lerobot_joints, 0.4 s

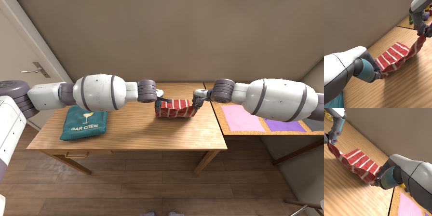R joints 80 62 -92 122 41 -60 63, 596 -214 996, 0 -1 -100, 98 18 -1, 0, tips 22 54 153, 32 67 156, 6 60 154. L joints 81 40 -93 120 37 -74 77, 594 25 998, 0 0 -100, -98 17 0, 0, tips 19 -52 153, 30 -65 156, 6 -64 154. Torso joints 568. Base. Head 0 49. Camera 106 0 1545, 66 0 -75, 0 -100 0
{"right_j1.pos": 80.4, "right_j2.pos": 62.0, "right_j3.pos": -92.2, "right_j4.pos": 121.9, "right_j5.pos": 41.5, "right_j6.pos": -59.7, "right_j7.pos": 62.5, "right_grip.pos": 0, "right_thumb_x.pos": 22.0, "right_thumb_y.pos": 53.5, "right_thumb_z.pos": 153.5, "right_index_x.pos": 32.0, "right_index_y.pos": 66.7, "right_index_z.pos": 156.0, "right_middle_x.pos": 6.1, "right_middle_y.pos": 60.1, "right_middle_z.pos": 154.2, "left_j1.pos": 81.2, "left_j2.pos": 40.1, "left_j3.pos": -93.0, "left_j4.pos": 119.5, "left_j5.pos": 36.8, "left_j6.pos": -74.2, "left_j7.pos": 77.5, "left_grip.pos": 0, "left_thumb_x.pos": 18.7, "left_thumb_y.pos": -52.4, "left_thumb_z.pos": 152.9, "left_index_x.pos": 30.3, "left_index_y.pos": -64.9, "left_index_z.pos": 155.5, "left_middle_x.pos": 6.3, "left_middle_y.pos": -63.5, "left_middle_z.pos": 153.8, "t1.pos": 567.7, "forward.pos": 0.0, "left.pos": 0.0, "turn_left.pos": 0.0, "pan.pos": 0.1, "tilt.pos": 48.6}

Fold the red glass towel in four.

{"right_j1.pos": 80.1, "right_j2.pos": 63.1, "right_j3.pos": -92.1, "right_j4.pos": 123.6, "right_j5.pos": 42.3, "right_j6.pos": -60.5, "right_j7.pos": 62.5, "right_grip.pos": 0, "right_thumb_x.pos": 25.3, "right_thumb_y.pos": 85.0, "right_thumb_z.pos": 138.8, "right_index_x.pos": 28.2, "right_index_y.pos": 42.0, "right_index_z.pos": 145.2, "right_middle_x.pos": 6.9, "right_middle_y.pos": 50.4, "right_middle_z.pos": 148.9, "left_j1.pos": 80.8, "left_j2.pos": 40.5, "left_j3.pos": -92.8, "left_j4.pos": 121.2, "left_j5.pos": 37.5, "left_j6.pos": -75.4, "left_j7.pos": 78.0, "left_grip.pos": 0, "left_thumb_x.pos": 25.0, "left_thumb_y.pos": -82.6, "left_thumb_z.pos": 139.7, "left_index_x.pos": 28.5, "left_index_y.pos": -41.1, "left_index_z.pos": 144.5, "left_middle_x.pos": 6.8, "left_middle_y.pos": -55.2, "left_middle_z.pos": 149.6, "t1.pos": 567.7, "forward.pos": 0.0, "left.pos": 0.1, "turn_left.pos": 0.0, "pan.pos": 0.1, "tilt.pos": 48.6}
